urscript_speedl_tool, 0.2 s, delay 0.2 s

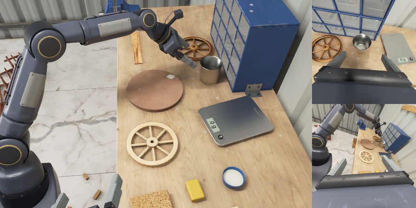R -128 495 225, 7 39 92, 90 -43 11, 110. L 118 643 818, 72 69 8, 14 -3 -99, 110. Camera 789, 0 75 67, 100 1 0

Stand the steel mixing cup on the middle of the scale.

speedl(in_tool([0.000, 0.000, 0.000, 0.00, 0.00, 0.00]), a=5) # right
rq_move(0) # right
speedl(in_tool([0.004, -0.006, 0.063, 0.04, -0.02, 0.01]), a=5) # left
rq_move(0) # left
